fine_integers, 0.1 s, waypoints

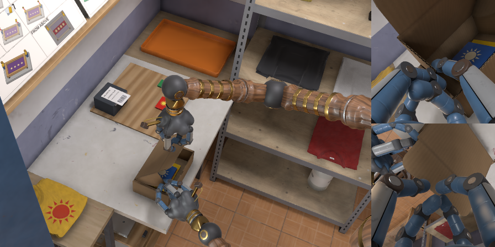R 722 -136 292, -7 0 -100, -2 -100 0, 23, tips 0 -20 177, 19 0 173, 0 23 179, 4 0 151. L 729 -59 123, 87 -48 -14, -45 -87 20, 0, tips 0 9 179, -15 0 152, 0 -8 169, 25 0 113. Base. Camera 381 783 1555, 21 -62 -76, -92 -40 7
72210,-13646,29229,-31355,293,1129,2291,0,-2001,17711,1870,-5,17280,20,2250,17870,376,8,15083,72924,-5918,12251,20554,-3184,16948,0,0,890,17902,-1486,3,15152,18,-770,16927,2524,0,11316,0,0,0

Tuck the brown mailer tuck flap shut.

72212,-13718,29092,-31366,298,1128,2528,0,-2256,17892,2769,-6,17581,20,2272,17871,-474,9,15889,72954,-5935,12271,20521,-3189,16936,0,0,-640,16866,-1754,1,14912,0,124,16435,2635,0,11455,34,-31,-4
